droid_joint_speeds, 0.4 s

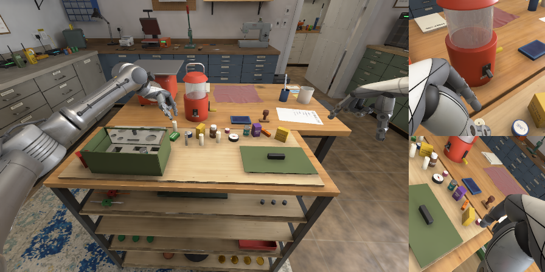R joints 56 98 -35 120 101 -64 14, 564 -394 1044, 0 0 -100, 88 48 0, 74, tips 9 -10 133, 17 112 134, 7 47 80, -11 43 72. L joints 68 46 -42 77 85 -70 34, 786 168 939, -24 -44 -86, -95 27 13, 13, tips 15 -30 135, 16 -71 135, 7 -47 80, -11 -44 71. Torso joints 582. Base. Head 3 36. Camera 144 2 1302, 80 4 -59, 5 -100 0

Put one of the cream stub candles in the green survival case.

[0.00, 0.00, 0.00, 0.00, 0.00, 0.00, 0.00, 0.29, 0.000, 0.000, 0.000, 0.000, 0.000, 0.000, 0.000, 0.000, 0.000, 0.000, 0.000, 0.000, -0.02, -0.02, 0.00, -0.03, 0.00, 0.03, -0.01, 0.87, 0.000, 0.000, 0.000, 0.000, 0.000, 0.000, 0.000, 0.000, 0.000, 0.000, 0.000, 0.000, 0.000, 0.000, 0.000, 0.000, 0.00, 0.00]
